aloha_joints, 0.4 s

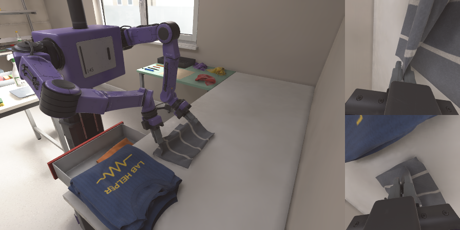R joints 81 24 71 106 -99 -85 -131, 454 -29 872, 30 0 -95, -88 39 -28, 10. L joints 107 -1 0 113 -22 74 -110, 524 238 843, 83 -3 -55, -55 2 -83, 7. Torso joints 824. Base. Camera 843 -617 1416, -41 76 -50, 88 48 0
[1.860, -0.025, -0.007, 1.966, -0.379, 1.284, -1.918, 0.08, 1.406, 0.423, 1.247, 1.853, -1.733, -1.475, -2.282, 0.11, 0.824, 0.000, 0.000, 0.000]

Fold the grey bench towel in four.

[1.837, -0.034, -0.015, 1.960, -0.394, 1.333, -1.925, 0.07, 1.400, 0.417, 1.231, 1.857, -1.757, -1.468, -2.293, 0.03, 0.825, 0.000, 0.000, 0.000]
